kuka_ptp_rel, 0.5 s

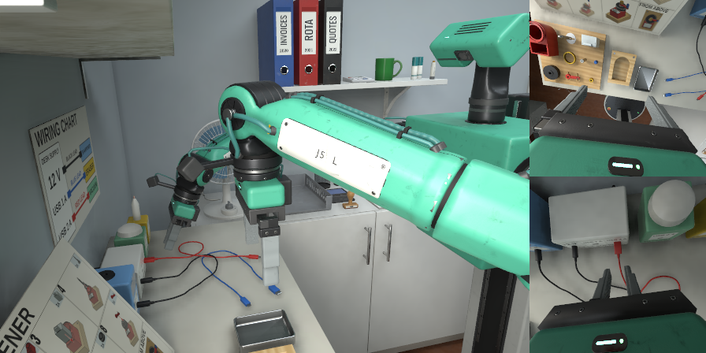R joints 103 35 -112 81 86 -57 44, 774 -230 79, 42 5 -91, 9 -100 -1, 25. L joints 104 38 -82 89 101 -106 53, 622 213 257, 0 0 -100, 0 -100 0, 110. Torso joints 603. Base. Camera 720 684 523, -21 -93 -29, -97 23 -3

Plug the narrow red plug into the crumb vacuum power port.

R: PTP_REL {A1 -1.21, A2 2.58, A3 4.11, A4 0.75, A5 13.84, A6 -9.01, A7 -42.12}
